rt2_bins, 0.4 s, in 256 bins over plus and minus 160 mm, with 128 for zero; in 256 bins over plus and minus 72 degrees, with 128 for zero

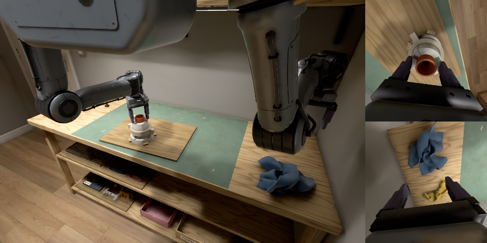R 424 -457 259, 0 0 -100, 0 100 0, 94. L 362 257 139, 0 0 -100, -81 59 0, 68. Base. Camera -284 -289 598, 78 37 -51, 42 -91 0

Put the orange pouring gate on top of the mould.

0 128 128 128 128 128 128 0 128 128 138 128 128 128 61 128 128 128
